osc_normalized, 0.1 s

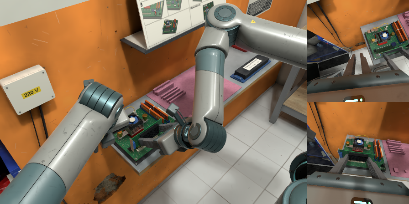R 517 144 926, 77 -1 -64, -1 -100 0, 74. L 549 313 989, 40 -7 -91, -17 -98 0, 19. Base. Camera 122 486 1533, 56 -50 -66, -68 -73 -2

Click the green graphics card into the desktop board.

[0.000, 0.000, 0.000, 0.000, 0.000, 0.000, 0.03, 0.000, 0.000, 0.000, 0.000, 0.000, 0.000, 0.71, 0.000, 0.000, 0.000]
